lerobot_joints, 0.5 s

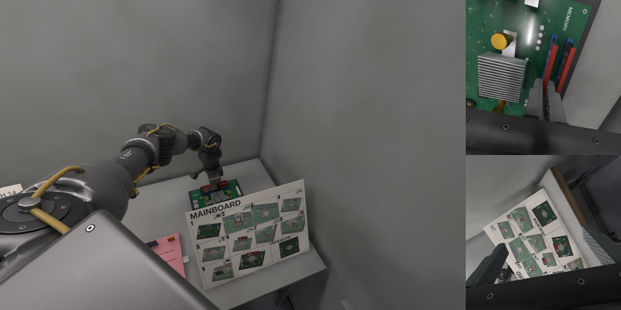R joints -23 34 -34 132 0 -34 -65, 327 -128 980, 67 53 -51, -51 -16 -84, 110. L joints 62 37 -92 46 -60 -2 62, 559 455 857, 1 -1 -100, 59 81 0, 5. Torso joints 924. Base. Head 34 43. Camera 118 47 1625, 60 41 -69, 57 -82 0
{"right_j1.pos": -23.2, "right_j2.pos": 34.1, "right_j3.pos": -33.9, "right_j4.pos": 131.6, "right_j5.pos": -0.4, "right_j6.pos": -34.1, "right_j7.pos": -65.0, "right_grip.pos": 100, "left_j1.pos": 61.7, "left_j2.pos": 37.4, "left_j3.pos": -91.5, "left_j4.pos": 45.9, "left_j5.pos": -60.0, "left_j6.pos": -2.5, "left_j7.pos": 61.6, "left_grip.pos": 4, "t1.pos": 924.0, "forward.pos": 0.0, "left.pos": 0.0, "turn_left.pos": 0.0, "pan.pos": 34.5, "tilt.pos": 43.5}

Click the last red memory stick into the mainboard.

{"right_j1.pos": -23.2, "right_j2.pos": 34.1, "right_j3.pos": -33.9, "right_j4.pos": 131.6, "right_j5.pos": -0.4, "right_j6.pos": -34.2, "right_j7.pos": -65.0, "right_grip.pos": 100, "left_j1.pos": 61.1, "left_j2.pos": 37.0, "left_j3.pos": -91.7, "left_j4.pos": 44.9, "left_j5.pos": -59.6, "left_j6.pos": -2.4, "left_j7.pos": 61.1, "left_grip.pos": 0, "t1.pos": 924.0, "forward.pos": 0.1, "left.pos": 0.1, "turn_left.pos": 0.0, "pan.pos": 34.5, "tilt.pos": 43.5}
